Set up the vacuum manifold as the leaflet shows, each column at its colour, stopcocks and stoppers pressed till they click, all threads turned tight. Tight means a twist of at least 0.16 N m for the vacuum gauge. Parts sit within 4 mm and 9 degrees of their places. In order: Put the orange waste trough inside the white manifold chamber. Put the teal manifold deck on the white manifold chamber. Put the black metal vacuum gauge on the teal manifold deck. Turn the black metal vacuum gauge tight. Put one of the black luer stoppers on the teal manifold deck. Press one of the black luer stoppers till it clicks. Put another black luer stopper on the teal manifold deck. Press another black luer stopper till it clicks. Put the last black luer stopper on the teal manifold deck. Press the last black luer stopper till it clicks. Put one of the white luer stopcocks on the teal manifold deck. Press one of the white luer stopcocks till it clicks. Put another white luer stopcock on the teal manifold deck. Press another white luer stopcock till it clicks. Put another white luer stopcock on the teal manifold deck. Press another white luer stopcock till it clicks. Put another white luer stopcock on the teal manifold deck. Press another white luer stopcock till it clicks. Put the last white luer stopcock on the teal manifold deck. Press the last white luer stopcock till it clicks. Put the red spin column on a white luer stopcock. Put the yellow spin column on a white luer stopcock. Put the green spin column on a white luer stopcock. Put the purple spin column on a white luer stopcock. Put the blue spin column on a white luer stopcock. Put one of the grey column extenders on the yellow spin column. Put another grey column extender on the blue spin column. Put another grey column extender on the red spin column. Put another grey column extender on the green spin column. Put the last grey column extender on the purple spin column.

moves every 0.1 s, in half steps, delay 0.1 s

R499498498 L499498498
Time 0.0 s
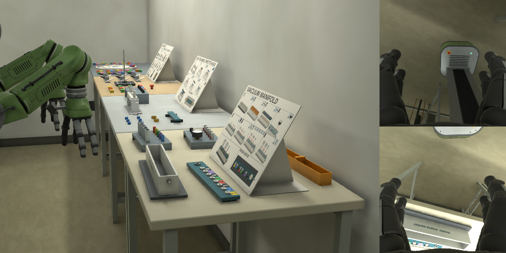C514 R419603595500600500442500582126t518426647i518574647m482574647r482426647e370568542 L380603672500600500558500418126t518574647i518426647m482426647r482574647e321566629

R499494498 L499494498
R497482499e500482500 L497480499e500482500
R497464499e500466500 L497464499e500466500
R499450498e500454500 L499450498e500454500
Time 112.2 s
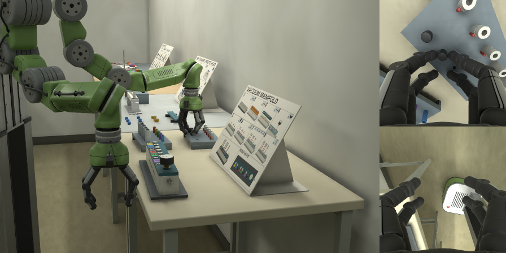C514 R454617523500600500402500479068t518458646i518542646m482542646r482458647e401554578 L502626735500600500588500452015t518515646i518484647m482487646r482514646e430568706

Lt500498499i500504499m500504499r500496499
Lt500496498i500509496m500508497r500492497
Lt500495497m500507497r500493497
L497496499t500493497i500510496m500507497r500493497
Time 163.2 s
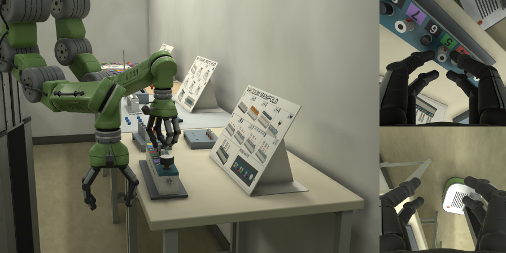C514 R454617522500600500402500479068t518458646i518542646m482542646r482458647e401554578 L480609626500600500424500565022t519518647i518480647m482485645r482516645e421569670

L497496502i500501500m500497501
L497486502r500502501
L498476501m500499500
L502474499
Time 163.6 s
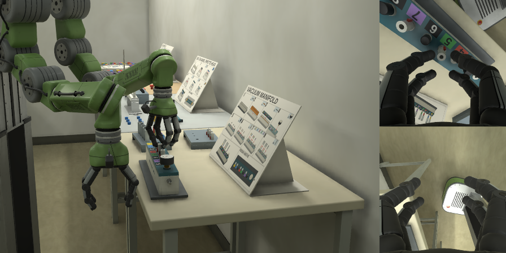C514 R454617522500600500402500479068t518458646i518542646m482542646r482458647e401554578 L480608626500600500424500565023t519519647i518481647m482481647r482519646e421569670

L505478497
L514486489
L522492482e523484484
L514502489e516490488
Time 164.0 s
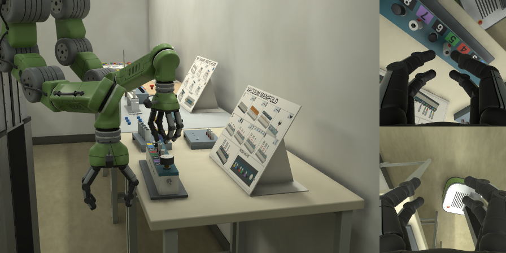C514 R454617522500600500402500479068t518458646i518542646m482542646r482458647e401554578 L483604624500600500424500565022t519519647i518481647m482481647r482520647e423566668

L505508497e505500497
L499510503e499506503
L498510504e498504504
L495518503
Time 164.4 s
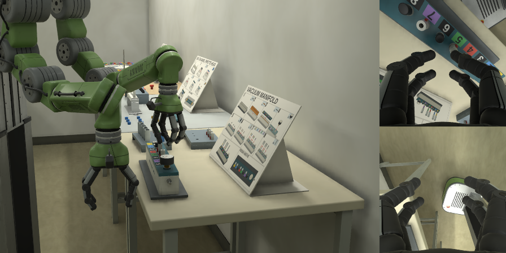C514 R454617522500600500402500479068t518458646i518542646m482542646r482458647e401554578 L484605623500600500424500565022t519519646i518481647m482481647r482520647e425565667

L496526505
L496532505t500503501
L496536505t500504502
L498538504t500504503
